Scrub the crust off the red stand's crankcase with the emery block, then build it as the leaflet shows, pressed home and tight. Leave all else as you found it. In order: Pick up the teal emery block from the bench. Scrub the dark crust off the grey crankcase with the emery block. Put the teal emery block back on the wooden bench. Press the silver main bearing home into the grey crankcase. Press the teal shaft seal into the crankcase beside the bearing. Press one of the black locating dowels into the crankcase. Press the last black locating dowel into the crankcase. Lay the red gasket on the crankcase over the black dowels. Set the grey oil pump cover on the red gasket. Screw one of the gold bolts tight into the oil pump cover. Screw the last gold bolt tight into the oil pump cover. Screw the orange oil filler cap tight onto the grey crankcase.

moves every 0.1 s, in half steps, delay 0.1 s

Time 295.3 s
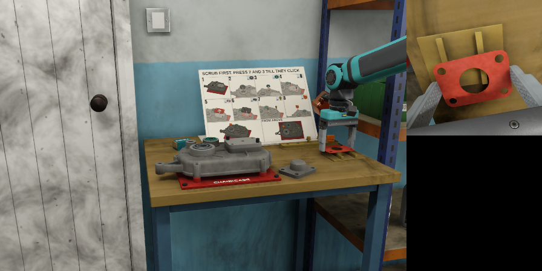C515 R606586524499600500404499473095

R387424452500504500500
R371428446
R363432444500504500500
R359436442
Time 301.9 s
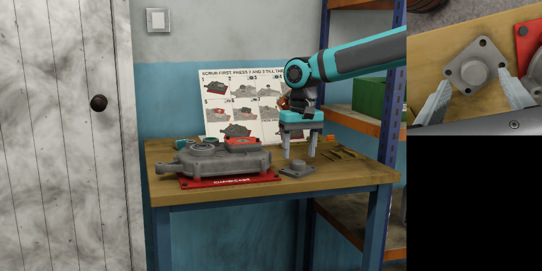C515 R566582486500600500402500481066

R501534498
R501524498
hold
hold
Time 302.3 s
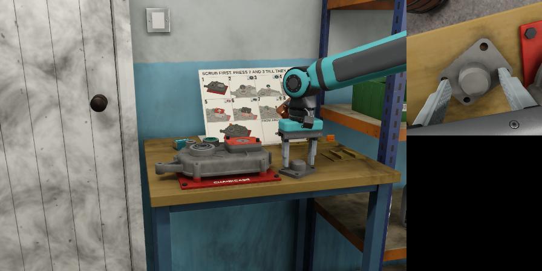C515 R566588486500600500402500481066

hold
hold
R503498499500500500460
R503498499500500500460
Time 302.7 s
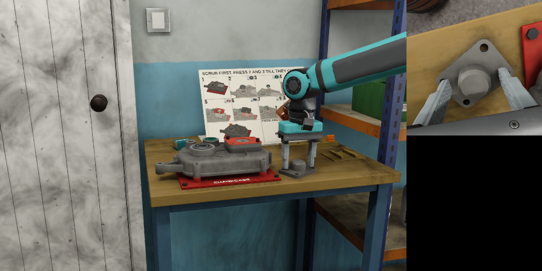C515 R566589486500600500402500481053

R503498499500500500460
R501498498500500500490
R501496498500500500490
R501484498500502500490
R501468498500504500500
R498436499500510500500
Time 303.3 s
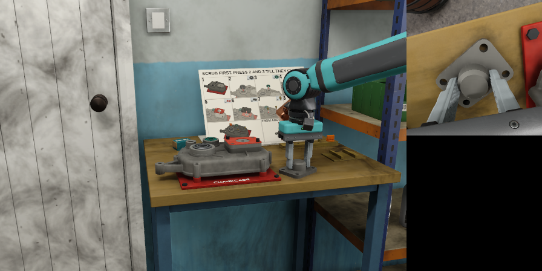C515 R566588486500600500402500481042

R496408501500518500500
R487382502500524500500
R473368503500528500500
R453368507500530500500
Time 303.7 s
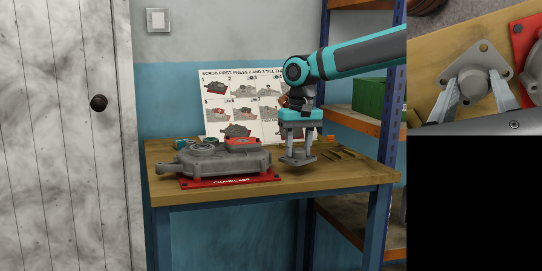C515 R565578486500600500401500488042

R431380510498532499500
R404408515498532499500
R383438518498532499500
R370468520499532502500
